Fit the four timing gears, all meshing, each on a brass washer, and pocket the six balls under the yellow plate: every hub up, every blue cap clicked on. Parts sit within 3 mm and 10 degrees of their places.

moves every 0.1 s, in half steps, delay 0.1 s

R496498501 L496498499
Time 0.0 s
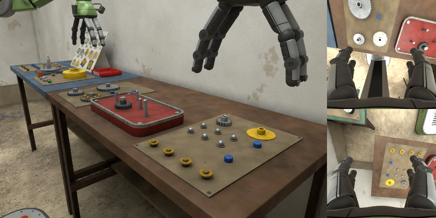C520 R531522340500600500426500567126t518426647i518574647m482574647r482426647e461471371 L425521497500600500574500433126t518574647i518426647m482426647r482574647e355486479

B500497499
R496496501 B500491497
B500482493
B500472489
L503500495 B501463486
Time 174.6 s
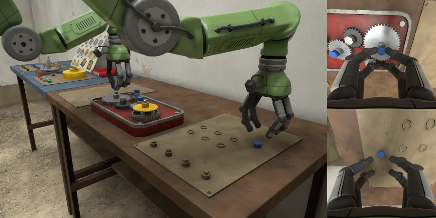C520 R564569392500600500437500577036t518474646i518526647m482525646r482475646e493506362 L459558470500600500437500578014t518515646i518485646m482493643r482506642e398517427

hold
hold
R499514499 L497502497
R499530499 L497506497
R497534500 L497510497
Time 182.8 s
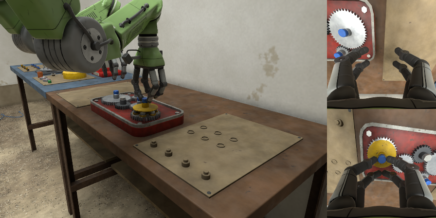C520 R489558429500600500427500568020t518483646i518519647m482508643r482493643e460514360 L449553495500600500437500578059t519537647i518463647m482462647r482537646e403514437

Rt500493500i500507499m500510501r500489502
Rt500492500i500508500m500514502r500486503
Ri500505500m500513503r500487503
Rr500491502
Rm500505501
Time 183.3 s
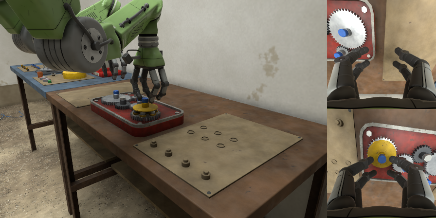C520 R489558429500600500427500568035t518475646i518526646m482522646r482479645e460514360 L449553495500600500437500578059t519537647i518463647m482462647r482537646e403514437

Rr500497501
hold
R499498499
R500492497
R501476496
R512462486t500495500i500505500m500505500r500494500
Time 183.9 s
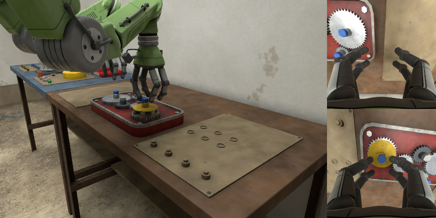C520 R489557429500600500427500568035t518474646i518526646m482526646r482475647e460514360 L449553495500600500437500578059t519537647i518463647m482462647r482537646e403514437

R536462465500502500500t500489500i500511500m500511500r500489500
R560474444499506501500t500489500i500511500m500511500r500489500
R579488426499508501500r500492500
R589500416499508499500
R593504412499508499500
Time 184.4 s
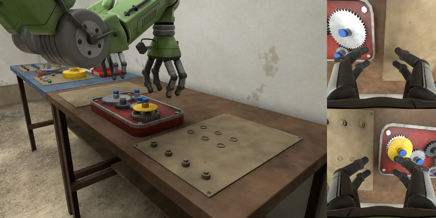C520 R503550417499600501430499571058t518463646i518536646m482536646r482463647e461511357 L449553495500600500437500578059t519537647i518463647m482462647r482537646e403514437

R592506414499508499500
R593508415499508499500
R590508418499508499500
R583506422499508499500
R570504435499506499500
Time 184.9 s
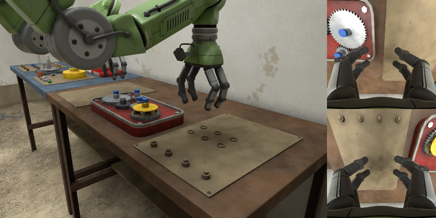C520 R528552394499600501435499576059t518463646i518537646m482537646r482462647e466511354 L449553495500600500437500578059t519537647i518463647m482462647r482537646e403514437

R552504450497504497500
R533502468
R514500486500502497500
hold
hold
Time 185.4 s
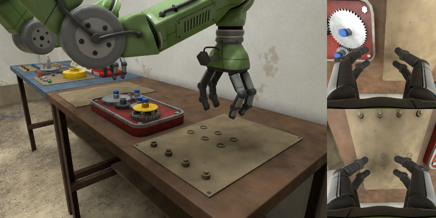C520 R536553387500600501437499578059t518463646i518537646m482537646r482462647e470510354 L449553495500600500437500578059t519537647i518463647m482462647r482537646e403514437

R499498499
hold
hold
hold
hold
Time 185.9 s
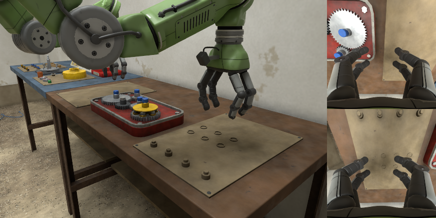C520 R536553387500600500437500578059t518463646i518537646m482537646r482462647e470511353 L449553495500600500437500578059t519537647i518463647m482462647r482537646e403514437

hold
hold
hold
hold
hold
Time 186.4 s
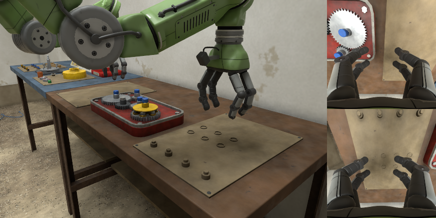C520 R536553387500600500437500578059t518463646i518537646m482537646r482462647e470511353 L449553495500600500437500578059t519537647i518463647m482462647r482537646e403514437

done
